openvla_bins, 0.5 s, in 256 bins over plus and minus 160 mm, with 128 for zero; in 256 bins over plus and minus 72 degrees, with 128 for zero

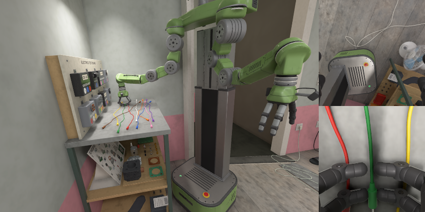R -316 1 1325, 10 96 25, -98 14 -12, 7, tips 18 -12 131, 18 10 131, -18 13 131, -18 -12 131. L 438 70 532, 7 96 28, -86 20 -47, 126, tips 18 74 147, 18 -74 147, -18 -74 147, -18 74 147. Base. Camera 1199, -7 -96 -28

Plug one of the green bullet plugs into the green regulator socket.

128 128 128 128 128 128 0 128 134 128 128 122 128 128 131 127 128 124 128 128 128 128 128 128 128 255 128 128 128 128 128 128 128 128 128 128 128 128 128 128 128
